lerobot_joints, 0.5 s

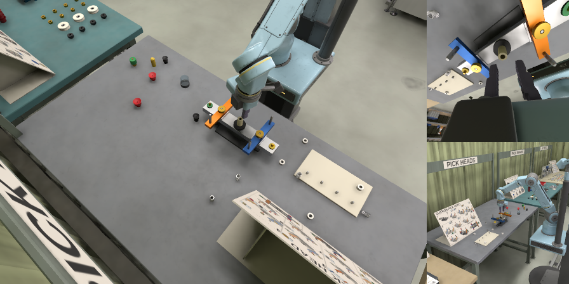R joints -43 28 -33 101 -1 66 6, 523 156 137, 0 -1 -100, -36 -93 1, 28. Torso joints 481. Base. Camera 950 380 775, -40 -31 -86, -63 77 1
{"j1.pos": -42.9, "j2.pos": 27.6, "j3.pos": -33.1, "j4.pos": 101.1, "j5.pos": -1.0, "j6.pos": 66.1, "j7.pos": 6.1, "grip.pos": 39, "t1.pos": 481.2, "forward.pos": 0.0, "left.pos": 0.0, "turn_left.pos": 0.0}

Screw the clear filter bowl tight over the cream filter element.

{"j1.pos": -42.9, "j2.pos": 27.6, "j3.pos": -33.1, "j4.pos": 101.1, "j5.pos": -1.0, "j6.pos": 66.1, "j7.pos": 6.1, "grip.pos": 39, "t1.pos": 481.2, "forward.pos": 0.0, "left.pos": 46.5, "turn_left.pos": 0.0}
